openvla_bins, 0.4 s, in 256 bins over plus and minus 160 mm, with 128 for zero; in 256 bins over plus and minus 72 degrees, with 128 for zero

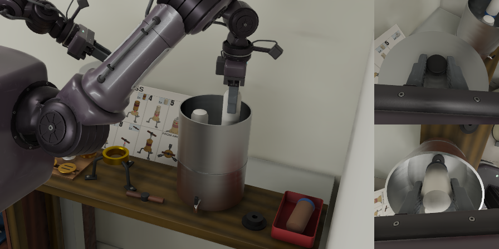R 109 -51 1153, -4 86 50, -15 49 -86, 42. L -194 -169 1268, 80 47 37, 14 46 -88, 29. Base. Camera 751, 4 -89 -46

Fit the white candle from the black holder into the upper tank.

126 158 145 124 129 129 72 128 128 127 128 128 128 2 128 128 128
